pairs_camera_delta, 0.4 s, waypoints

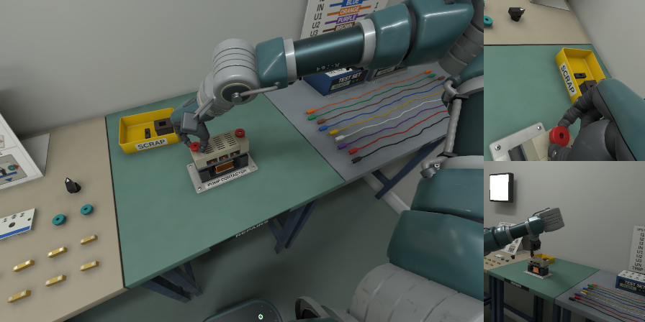R -110 -37 488, 0 62 78, -89 -35 28, 10, tips 15 29 124, 15 63 126, 7 45 63, -10 42 56, -22 42 51. Base. Camera 484, 0 -62 -78

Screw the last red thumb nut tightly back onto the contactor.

position x=+0 y=-1 z=+1 rotation rx=+0.0 ry=+25.0 rz=+31.0 grip=-10 thumb thumb_x=+2 thumb_y=+19 thumb_z=-6 index index_x=+3 index_y=-18 index_z=-6 ring ring_x=+0 ring_y=+1 ring_z=+0 little little_x=+0 little_y=+0 little_z=+0 | base forward=+0 left=+0 turn_left=+0.0
